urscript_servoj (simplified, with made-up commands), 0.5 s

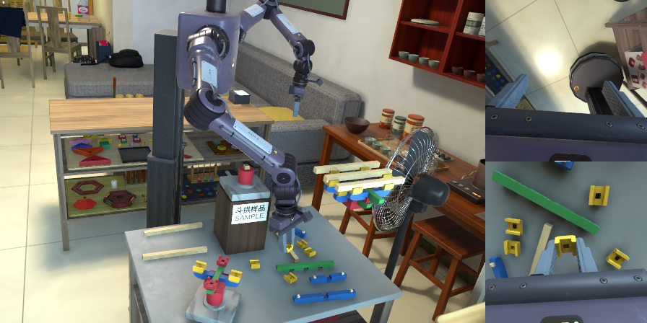R joints 24 67 -56 81 -47 -15 -54, 421 -438 72, 16 2 -99, -59 -80 -11, 27. L joints -46 120 25 118 -59 7 138, 398 331 290, 0 0 -100, 0 -100 0, 110. Torso joints 900. Base. Camera 357 -1580 854, -8 91 -41, 99 14 10
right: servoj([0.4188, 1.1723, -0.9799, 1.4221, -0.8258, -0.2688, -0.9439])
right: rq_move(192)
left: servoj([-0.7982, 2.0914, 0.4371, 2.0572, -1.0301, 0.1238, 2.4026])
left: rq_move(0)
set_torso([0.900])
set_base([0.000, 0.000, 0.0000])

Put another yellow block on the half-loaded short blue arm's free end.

right: servoj([0.5769, 0.9686, -0.9567, 1.4725, -1.0567, -0.4837, -0.7781])
right: rq_move(254)
left: servoj([-0.7972, 2.0903, 0.4365, 2.0583, -1.0306, 0.1230, 2.4024])
set_base([0.000, 0.000, 0.0003])
